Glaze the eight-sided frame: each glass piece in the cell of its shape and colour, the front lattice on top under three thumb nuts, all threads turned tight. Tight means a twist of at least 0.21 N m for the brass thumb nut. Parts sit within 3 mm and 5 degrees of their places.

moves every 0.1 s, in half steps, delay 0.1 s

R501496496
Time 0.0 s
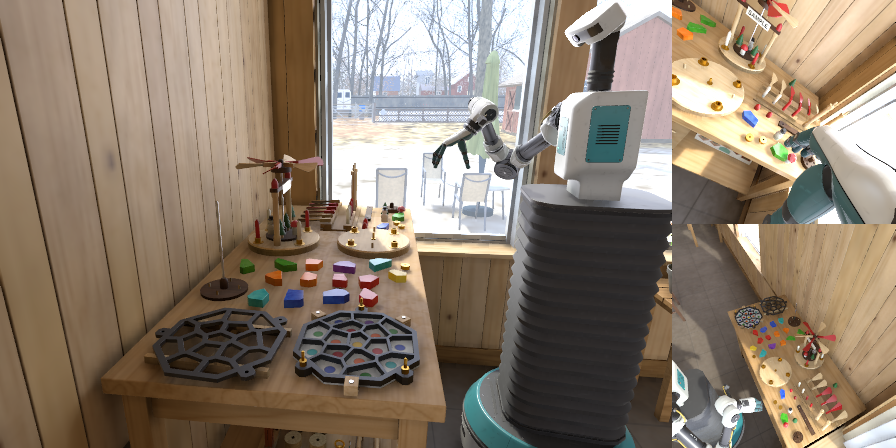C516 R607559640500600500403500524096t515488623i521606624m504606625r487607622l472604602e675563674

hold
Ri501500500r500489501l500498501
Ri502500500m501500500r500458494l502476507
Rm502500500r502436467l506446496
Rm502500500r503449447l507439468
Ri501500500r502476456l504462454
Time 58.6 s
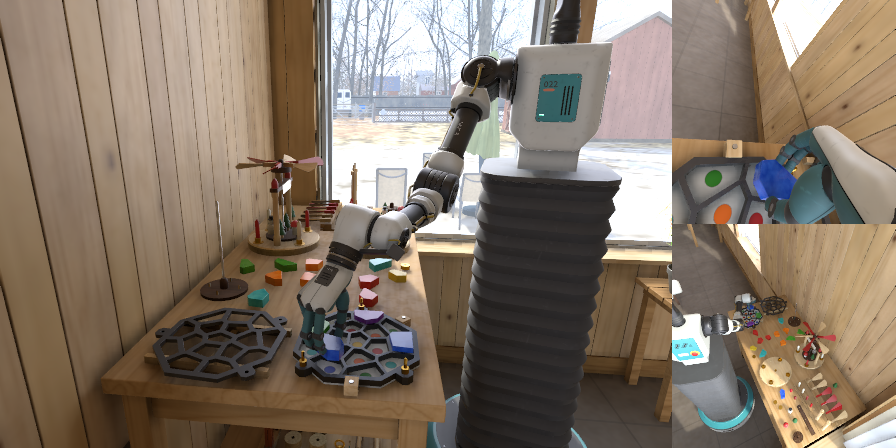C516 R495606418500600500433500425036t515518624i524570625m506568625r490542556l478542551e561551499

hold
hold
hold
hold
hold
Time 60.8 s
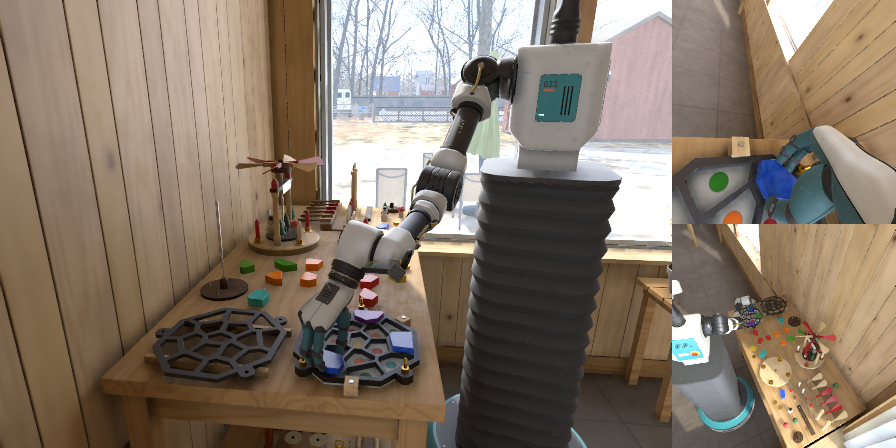C516 R495613418500600500431500427036t515518624i524570625m506568625r490542556l478542551e562550497

hold
Rt503516498i498490498m500493498r500501500
R502496500t501508499i499495499m500497499
Rt499500500i501500500m499500500r500499500
Rt500498500i501502500m500502500r500499500
Rt500496500i500504500m500504500
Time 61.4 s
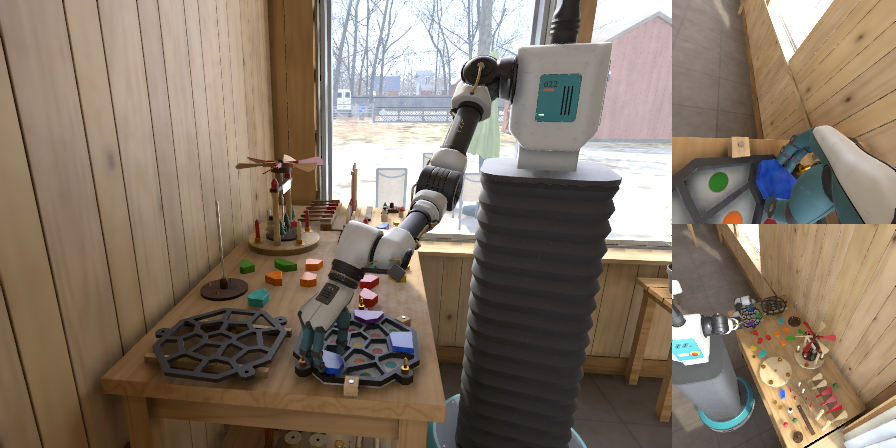C516 R495613418500600500431500427040t515516624i524572626m506569626r490542556l478542551e562550497

R502486502t500491500i499512500m500515500r500499502l500499501
R502474502t500486500i499516500m500518500r500498503l500499503
R497454514500502500500t500493500i500512500r500499506l500499503
R493438531r500500504l501498506
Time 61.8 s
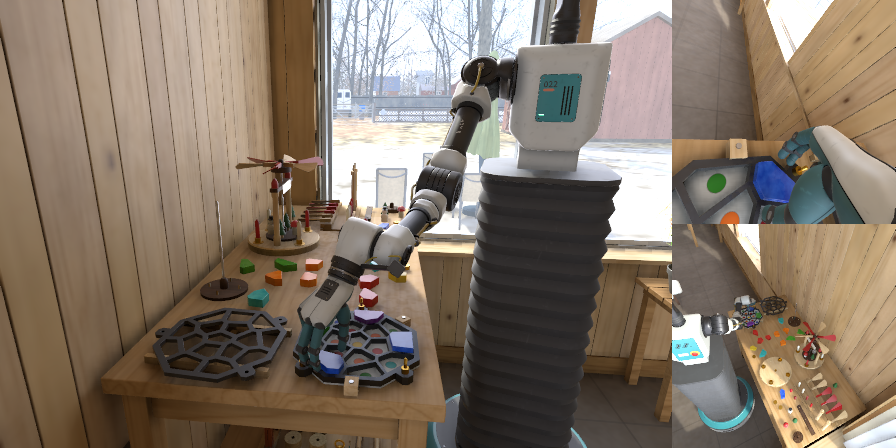C516 R495609418500600500431500427067t515504625i524587626m506586626r490540560l478541554e562551498

R480434559500506500500m500501500r500500503
R470442586500508500500r500500502l500500503
R462462606500510500500r500500502l500500502
R458476613500508500500r500500502
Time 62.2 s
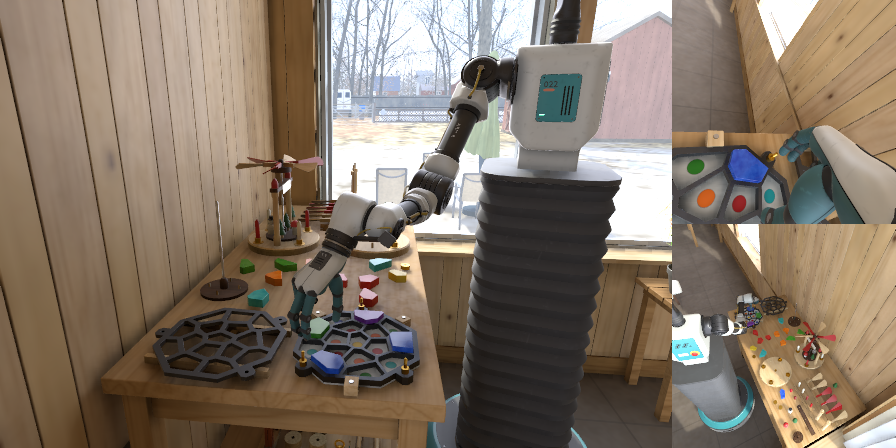C516 R491600430499600500428499430067t515506624i524588626m506587625r490540563l478539558e559555507

R457488615500510500500r500500502
R457492615502510500500r500500502
R457496615500510498500
R457496615500510500500
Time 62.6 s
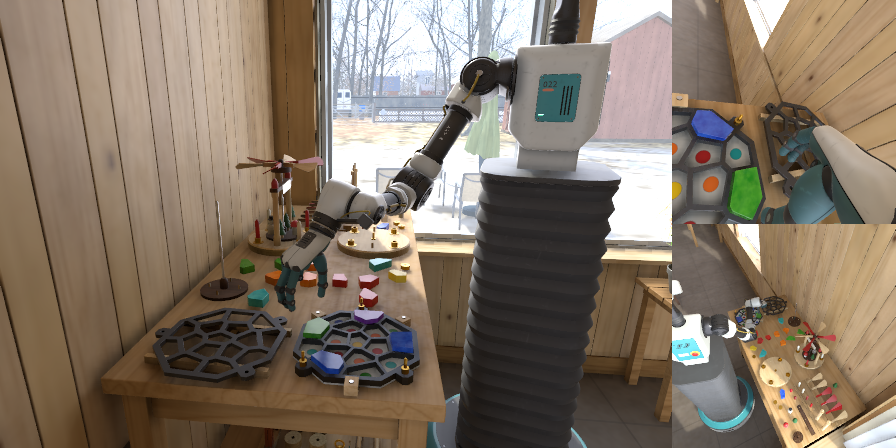C516 R481598454499600500424500435067t515506624i524588626m506587626r490540566l478539559e549556534

R457496617500510500500
R457496617500510500500
R455496617500510500500
R455496615500510500500
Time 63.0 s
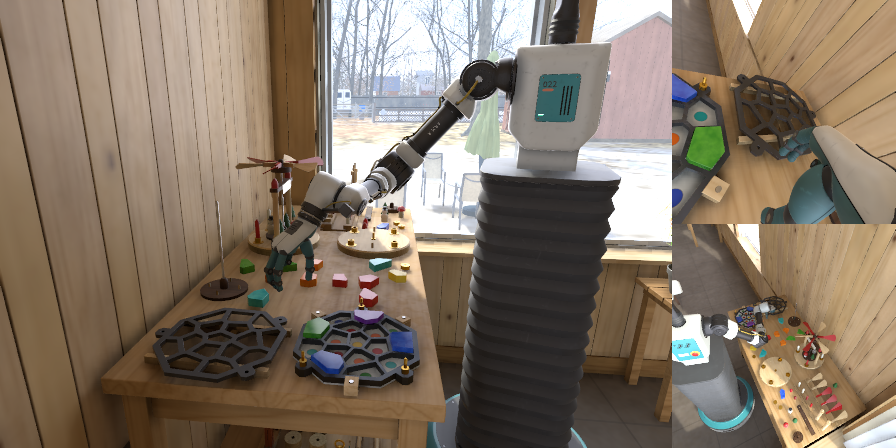C516 R474598474499600500420499440067t515506624i524588626m506587626r490540566l478539559e542550552

R457496615500510500500
R457496615500510500500
R457500615500510500500
R455506615502512500500
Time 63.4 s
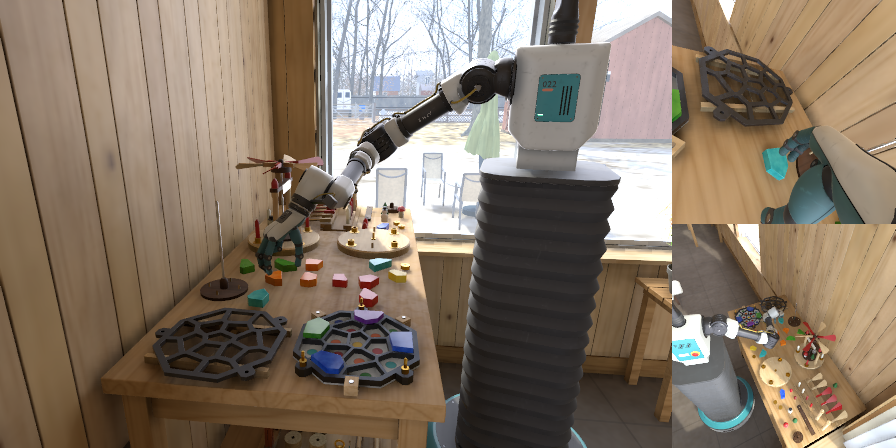C516 R464598498499600499416499446067t515506624i524588626m506587626r490540566l478539559e530525575

R460516606500510498500
R468530587500508498500
R478538563500506500500
R490538535
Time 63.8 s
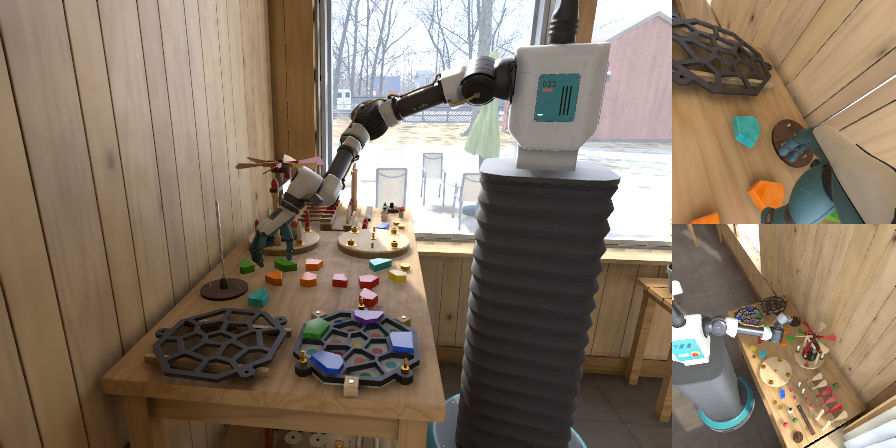C516 R457603514500600500413500450067t515506624i524588626m506587626r490540566l478539559e526514578

R499528514
hold
hold
hold
